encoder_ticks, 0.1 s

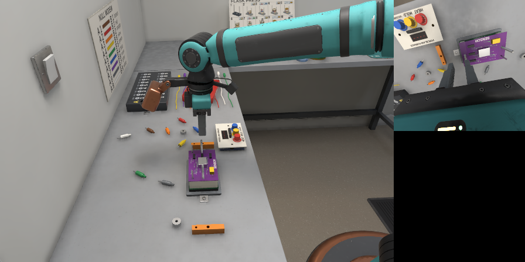R joints 6 1 102 0 77 -28, 662 -60 924, 0 0 -100, -37 93 1, 25. Base. Camera 422 576 1372, 31 -77 -56, -94 -35 -4
2114,2063,3210,2051,2920,1733,25,0,0,2048

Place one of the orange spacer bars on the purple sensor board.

2163,2097,3216,2048,2880,1685,25,0,0,2048
